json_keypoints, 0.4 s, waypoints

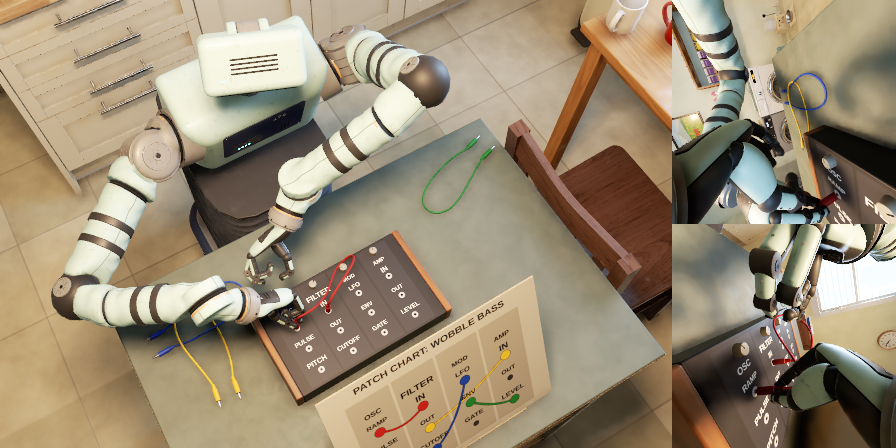R 539 -142 85, 44 17 -88, -10 99 14, 0, tips 10 34 104, 13 48 106, 6 37 56. L 461 -144 109, 78 -19 -59, 28 96 6, 15, tips 14 -20 91, 14 -58 91, 6 -36 62. Base. Camera 988 -278 1414, -40 21 -89, 49 87 -2
{"right": {"points": [486.0, -162.5, 190.9, 540.0, -152.2, 83.8, 537.9, -132.5, 86.5], "thumb": [9.9, 34.3, 104.4], "index": [13.2, 48.4, 105.9], "middle": [5.6, 37.4, 56.2]}, "left": {"points": [366.7, -121.0, 180.6, 465.4, -126.9, 110.3, 455.7, -160.5, 108.3], "thumb": [13.8, -19.7, 90.8], "index": [14.1, -58.5, 91.2], "middle": [5.6, -36.1, 61.9]}, "base": [0.0, 0.0, 0.000]}

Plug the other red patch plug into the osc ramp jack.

{"right": {"points": [487.1, -162.5, 185.5, 540.7, -152.4, 78.1, 538.6, -132.7, 80.8], "thumb": [12.9, 41.3, 102.4], "index": [14.6, 38.9, 102.7], "middle": [5.6, 37.4, 54.7]}, "left": {"points": [367.4, -121.3, 180.4, 466.0, -127.1, 110.1, 456.3, -160.9, 108.0], "thumb": [14.2, -18.8, 90.3], "index": [14.8, -58.4, 91.3], "middle": [5.6, -36.2, 61.7]}, "base": [0.0, -0.1, 0.000]}
